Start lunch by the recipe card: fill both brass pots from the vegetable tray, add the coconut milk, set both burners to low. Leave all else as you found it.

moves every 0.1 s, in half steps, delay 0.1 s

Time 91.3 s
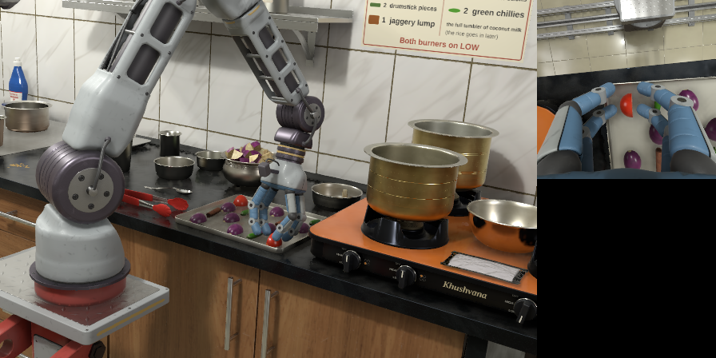C515 R510619574483596477420500560029t518477647i518523647m482523647r482477647e467489554

R500516500t500505500i500495500m500495500r500506500
R500510500t500505500i500495500m500495500
Rt500505500i500495500m500495500r500505500
Rt500505500i500495500m500495500r500505500
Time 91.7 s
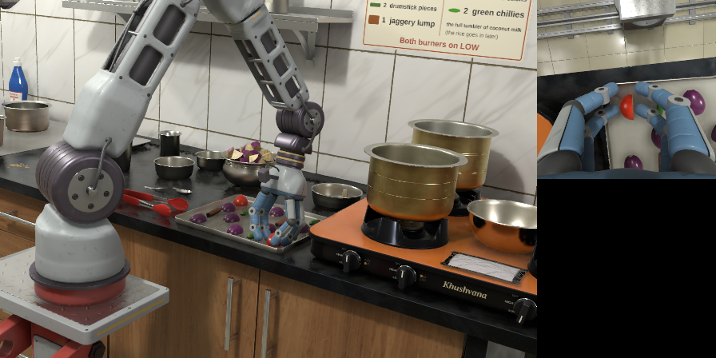C515 R510621574483596477420500560019t518482647i518518647m482520646r482481647e467489555

Ri500495500m500495500r500505500
Rm500495500r500505500
R496506498t500503499i500496499m500497499r500504499
Rt500506498i500492497m500492497r500508497
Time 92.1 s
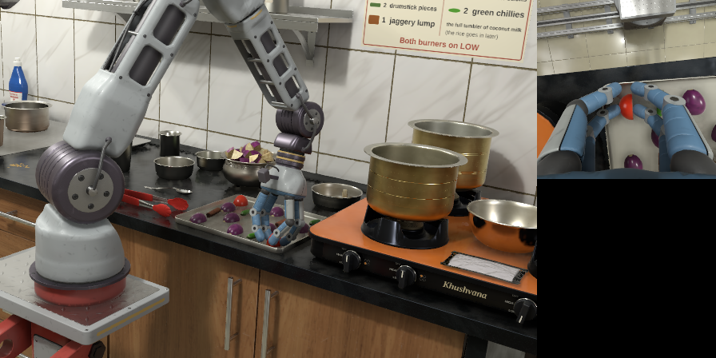C515 R510621574483596477420500560011t518487647i518513647m482516646r482483647e467489555

R498496499t500506497i500491496m500491496r500510496
R498482499t500505498i500492497m500491497r500510497
R500462500t500496502i500506502m500498501r500502501
R500452500r500503501
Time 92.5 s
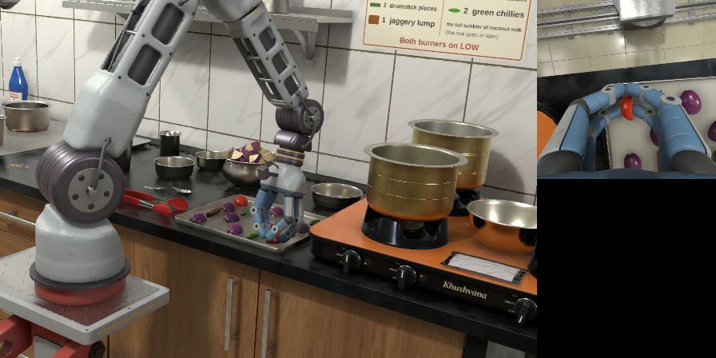C515 R509617574483596477420500560000t518491645i518507644m482515646r482484646e465488554

R500458500
R500468500i500503501m500497500
Rt500499500m500496500r500504499
R500494500r500505499
